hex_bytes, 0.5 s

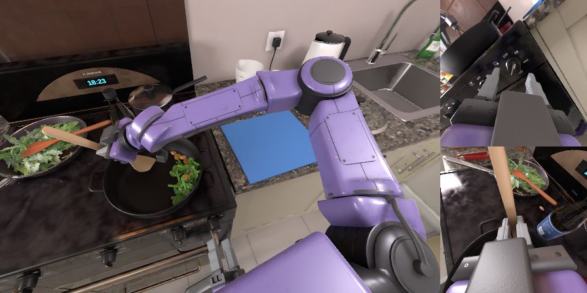R -302 381 313, -82 54 20, 5 -28 96, 16. L -1 597 131, -28 0 96, 62 77 18, 56. Base. Head -26 50. Camera 1445, 0 77 64, 100 0 0

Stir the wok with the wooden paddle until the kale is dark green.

5E79787275C5538A47FFA800800800800800800676800800800800800
